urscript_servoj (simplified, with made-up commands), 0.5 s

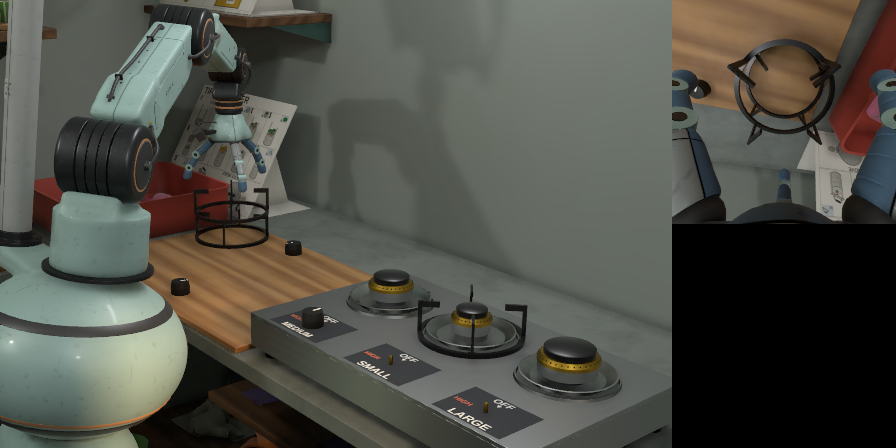R joints -43 55 52 -6 68 -27, 474 458 143, 0 -1 -100, 30 95 -1, 142, tips 0 -98 137, 85 49 136, -85 49 136. Torso joints 276. Base. Camera -638 -1339 673, 59 75 -29, 79 -61 1
servoj([-0.7558, 0.9614, 0.9000, -0.1055, 1.1899, -0.4705])
rq_move(0)
set_thumb([0.000, -0.098, 0.137])
set_index([0.085, 0.049, 0.136])
set_middle([-0.085, 0.049, 0.136])
set_torso([0.276])
set_base([0.000, 0.000, 0.0000])

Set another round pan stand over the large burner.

servoj([-0.7551, 0.9636, 0.9109, -0.1047, 1.1715, -0.4706])
set_thumb([0.000, -0.098, 0.136])
set_index([0.085, 0.048, 0.136])
